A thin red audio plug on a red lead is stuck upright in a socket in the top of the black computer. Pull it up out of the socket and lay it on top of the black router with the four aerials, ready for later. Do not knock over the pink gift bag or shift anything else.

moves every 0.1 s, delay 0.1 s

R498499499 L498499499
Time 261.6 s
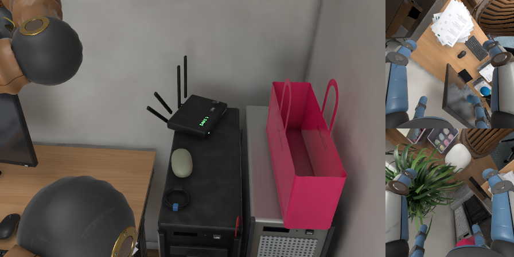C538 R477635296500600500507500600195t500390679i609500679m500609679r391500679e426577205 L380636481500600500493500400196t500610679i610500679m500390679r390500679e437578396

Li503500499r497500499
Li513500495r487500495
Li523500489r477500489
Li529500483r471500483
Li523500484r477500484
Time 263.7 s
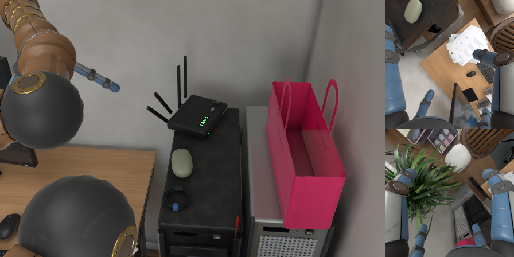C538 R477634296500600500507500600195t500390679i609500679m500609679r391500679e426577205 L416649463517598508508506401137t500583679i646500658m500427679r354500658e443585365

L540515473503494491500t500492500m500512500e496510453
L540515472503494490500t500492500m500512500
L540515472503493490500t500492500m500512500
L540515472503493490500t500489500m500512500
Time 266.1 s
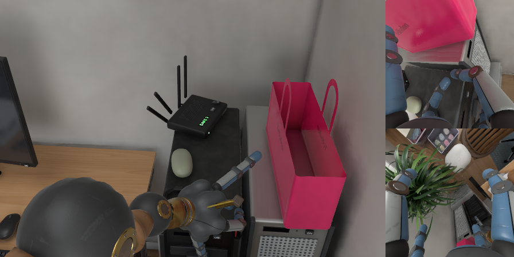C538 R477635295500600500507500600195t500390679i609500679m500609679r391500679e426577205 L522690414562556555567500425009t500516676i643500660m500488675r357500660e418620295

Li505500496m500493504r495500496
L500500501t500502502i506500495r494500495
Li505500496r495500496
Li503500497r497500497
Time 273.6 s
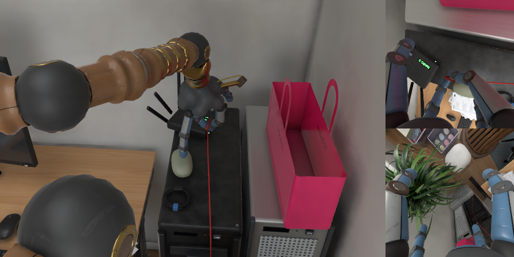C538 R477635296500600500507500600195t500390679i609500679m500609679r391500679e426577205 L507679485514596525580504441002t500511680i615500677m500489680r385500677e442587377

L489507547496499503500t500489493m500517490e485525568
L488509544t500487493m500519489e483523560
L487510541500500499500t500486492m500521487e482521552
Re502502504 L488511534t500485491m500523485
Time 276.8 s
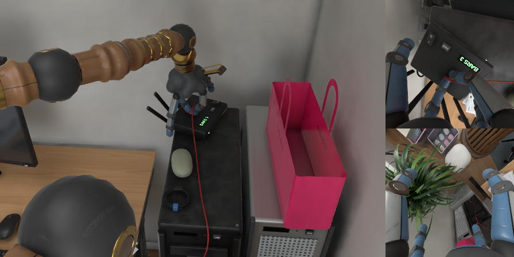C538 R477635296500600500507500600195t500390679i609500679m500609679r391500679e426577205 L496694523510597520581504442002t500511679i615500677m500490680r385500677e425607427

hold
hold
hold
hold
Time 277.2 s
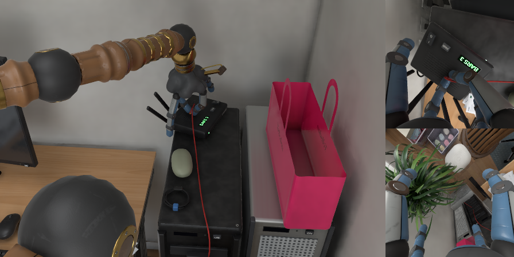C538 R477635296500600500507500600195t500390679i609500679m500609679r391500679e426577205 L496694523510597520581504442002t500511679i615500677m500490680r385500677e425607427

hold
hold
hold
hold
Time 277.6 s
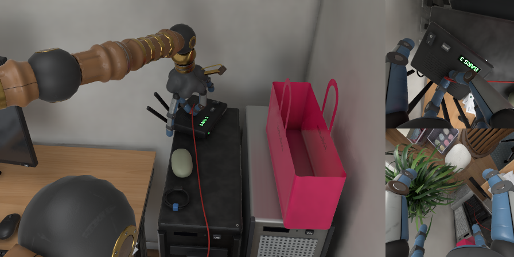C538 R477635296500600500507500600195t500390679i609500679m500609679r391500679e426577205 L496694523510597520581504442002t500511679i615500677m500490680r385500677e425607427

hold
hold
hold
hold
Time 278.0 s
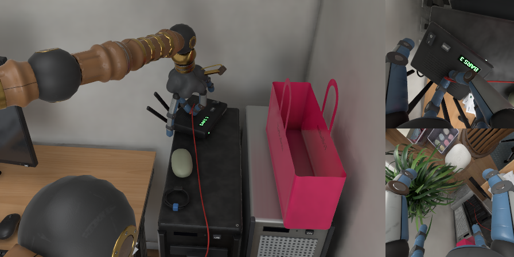C538 R477635296500600500507500600195t500390679i609500679m500609679r391500679e426577205 L496694523510597520581504442002t500511679i615500677m500490680r385500677e425607427

hold
hold
hold
hold
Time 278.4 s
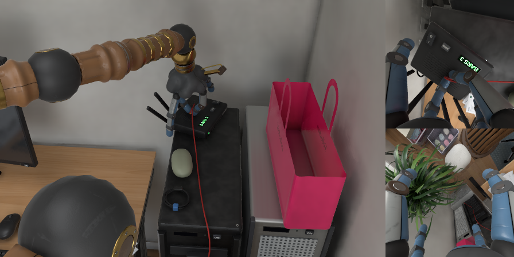C538 R477635296500600500507500600195t500390679i609500679m500609679r391500679e426577205 L496694523510597520581504442002t500511679i615500677m500490680r385500677e425607427

hold
hold
hold
hold
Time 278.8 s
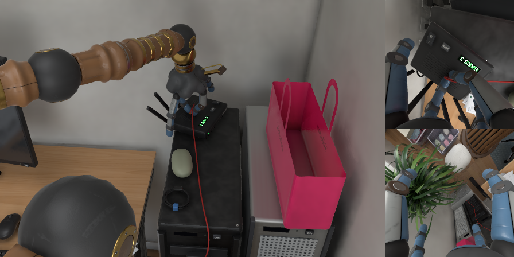C538 R477635296500600500507500600195t500390679i609500679m500609679r391500679e426577205 L496694523510597520581504442002t500511679i615500677m500490680r385500677e425607427

hold
hold
hold
hold
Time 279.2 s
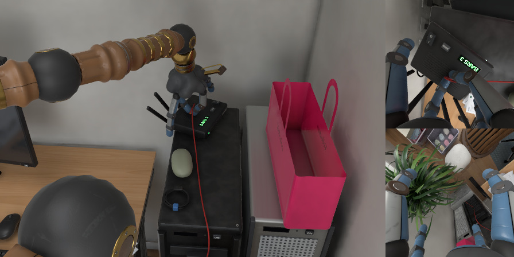C538 R477635296500600500507500600195t500390679i609500679m500609679r391500679e426577205 L496694523510597520581504442002t500511679i615500677m500490680r385500677e425607427

hold
hold
hold
hold
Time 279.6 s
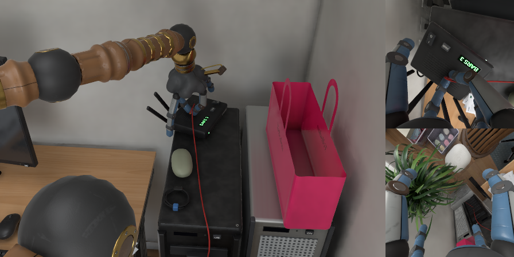C538 R477635296500600500507500600195t500390679i609500679m500609679r391500679e426577205 L496694523510597520581504442002t500511679i615500677m500490680r385500677e425607427

hold
hold
hold
hold
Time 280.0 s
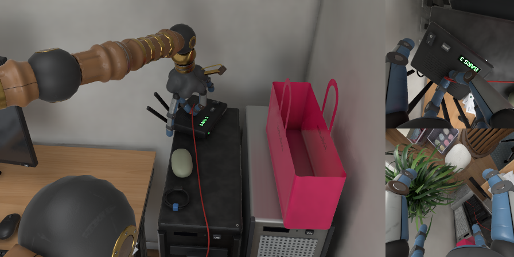C538 R477635296500600500507500600195t500390679i609500679m500609679r391500679e426577205 L496694523510597520581504442002t500511679i615500677m500490680r385500677e425607427

hold
hold
hold
L496499497
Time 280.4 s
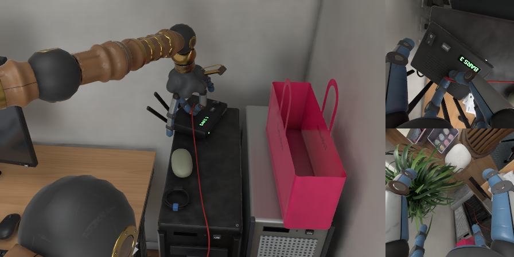C538 R477635296500600500507500600195t500390679i609500679m500609679r391500679e426577205 L496694523510597520581504442002t500511679i615500677m500490680r385500677e425607427

L496500497i501500499m500513493r499500500
L497500497t500495497i509500496m500509495r491500496
Lt500501498i521500489m500501497r479500489
Lt500505500i520500488m500495499r477500486
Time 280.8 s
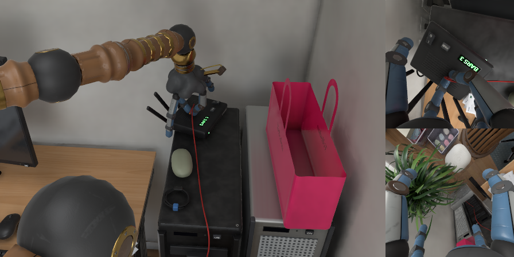C538 R477634296500600500507500600195t500390679i609500679m500609679r391500679e426577205 L495694523510597521581504442002t500511679i620500675m500489680r380500675e425607426

L497500498t500505500i517500488m500495499r478500484
Lt500505501i513500490m500495500r489500491
Lt500506501i510500492r493500494
L497498497t500512501m500493500
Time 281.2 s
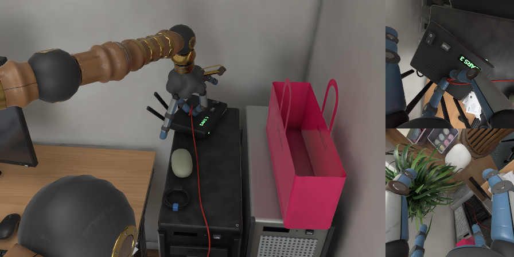C538 R477635296500600500507500600195t500390679i609500679m500609679r391500679e426577205 L495694523510597520581504442010t500514678i643500660m500484679r356500660e425607427

L498497497t500519501m500488500
L498496498500500500500t500524500i504500496m500484500r499500499
L497495498t500524499i505500496m500483500
L496494498t500511500
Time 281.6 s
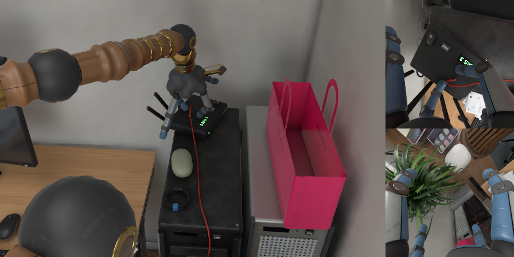C538 R477635296500600500507500600195t500390679i609500679m500609679r391500679e426577205 L496694523510597520581504442045t500536678i643500661m500472678r354500658e424607427

L497493497t500499501i503500497
L497493497t500493501
L497493497
L496491497t500497500
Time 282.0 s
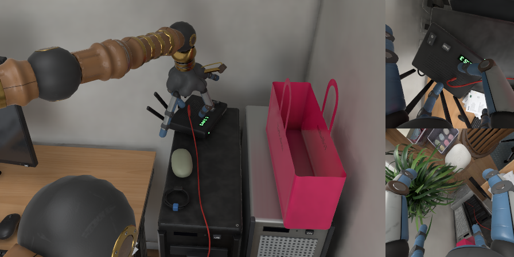C538 R477634296500600500507500600195t500390679i609500679m500609679r391500679e426577205 L496692523510597520581504442057t500539679i646500657m500463678r354500657e425606426

L496488496
L497480495
L496472493
L494466489
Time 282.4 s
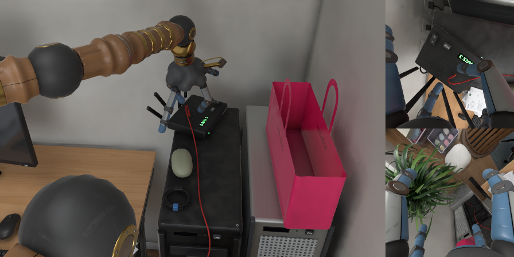C538 R477635296500600500507500600195t500390679i609500679m500609679r391500679e426577205 L495686522510597520581504442055t500537679i646500657m500462678r354500657e427602424

L491464485
L487464482e510473477
L482468481
L479474482
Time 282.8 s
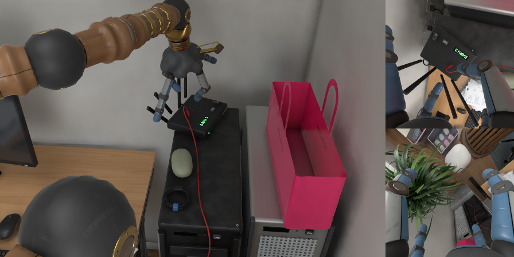C538 R477635296500600500507500600195t500390679i609500679m500609679r391500679e426577204 L492671516511597520581503441055t500537679i646500657m500462678r354500657e432590412

L479480485
L484486490
L489492494
L494496497
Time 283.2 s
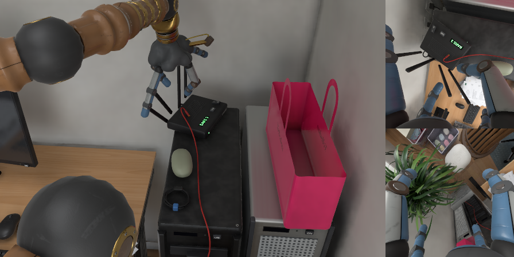C538 R477634296500600500507500600195t500390679i609500679m500609679r391500679e426577205 L484664511511597521581503442055t500537679i646500657m500462678r354500657e436580401

hold
hold
hold
hold
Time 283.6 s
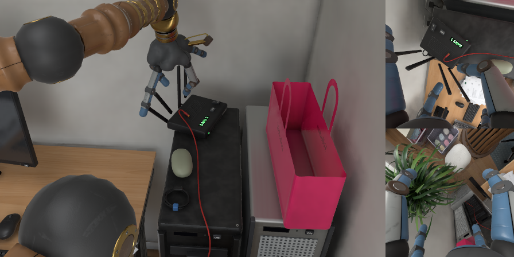C538 R477635296500600500507500600195t500390679i609500679m500609679r391500679e426577205 L484664510510597520581504442055t500537679i646500657m500462678r354500657e436580400

hold
L498498498
L498498497
hold
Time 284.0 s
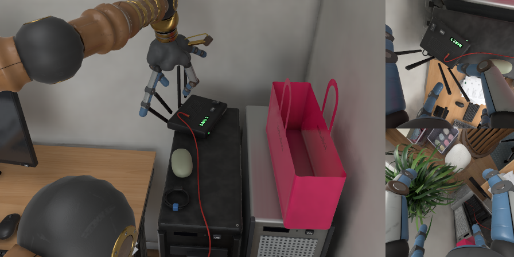C538 R477634296500600500507500600195t500390679i609500679m500609679r391500679e426577205 L484663510510597520581504442055t500537679i646500657m500462678r354500657e436580400

L498498498
hold
hold
hold
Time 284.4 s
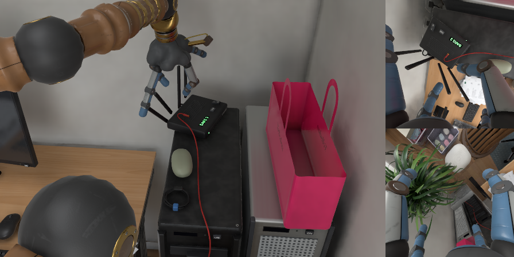C538 R477635296500600500507500600195t500390679i609500679m500609679r391500679e426577205 L484663510510597520581504442055t500537679i646500657m500462678r354500657e436579400

hold
hold
hold
hold
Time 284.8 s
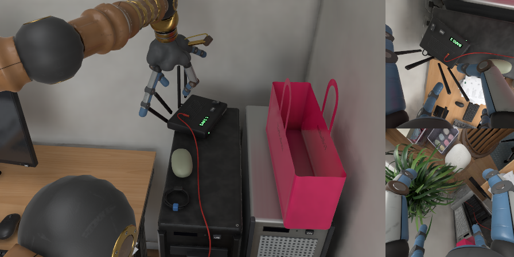C538 R477635296500600500507500600195t500390679i609500679m500609679r391500679e426577205 L484663510510597520581504442055t500537679i646500657m500462678r354500657e436579400

hold
hold
hold
hold
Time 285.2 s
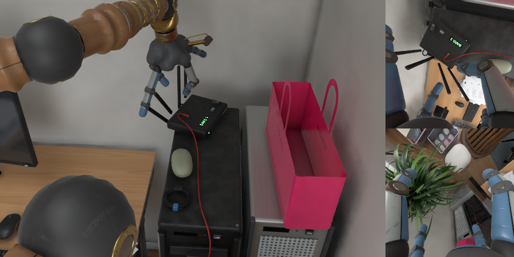C538 R477635296500600500507500600195t500390679i609500679m500609679r391500679e426577205 L484663510510597520581504442055t500537679i646500657m500462678r354500657e436579400

done
